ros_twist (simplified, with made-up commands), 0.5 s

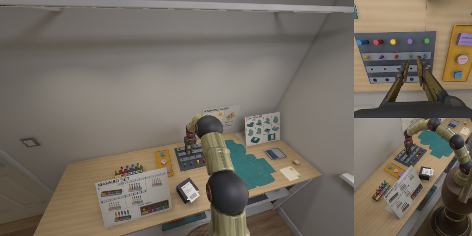R 685 -188 112, 1 1 -100, 10 99 1, 23. Base. Camera 62 158 1016, 75 -28 -60, -35 -94 0

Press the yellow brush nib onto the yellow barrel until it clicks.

twist: {linear: {x: -0.031, y: -0.239, z: -0.009}, angular: {x: 0.00, y: 0.01, z: -0.02}}
gripper: {position: 0.023}
cmd_vel: {linear: {x: 0.000, y: 0.000}, angular: {z: 0.000}}
